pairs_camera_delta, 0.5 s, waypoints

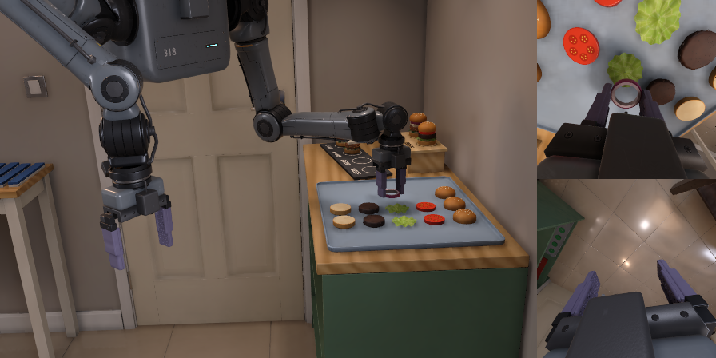R -220 123 957, 6 94 33, -64 29 -71, 94. L 339 32 1522, 6 95 32, -94 16 -30, 47. Base. Camera 1460, -6 -94 -33

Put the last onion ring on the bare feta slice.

R: position x=+0 y=+0 z=+0 | L: position x=-12 y=-78 z=+183 rotation rx=+0.5 ry=-2.9 rz=-1.0 grip=-2 | base forward=+0 left=+0 turn_left=+0.0
